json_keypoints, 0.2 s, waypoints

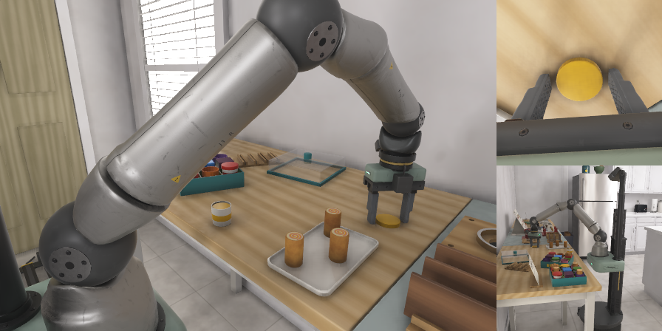R 595 -167 14, 0 0 -100, 77 -63 0, 64. Base. Camera -39 -409 339, 63 71 -31, 74 -67 -1
{"arm": {"points": [594.7, -167.0, 133.7, 562.4, -140.9, 13.5, 627.2, -194.1, 13.8]}, "base": [0.0, 0.0, 0.000]}

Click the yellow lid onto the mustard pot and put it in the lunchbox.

{"arm": {"points": [594.7, -166.8, 133.7, 577.9, -153.5, 13.6, 611.7, -181.2, 13.8]}, "base": [0.1, 0.2, 0.000]}
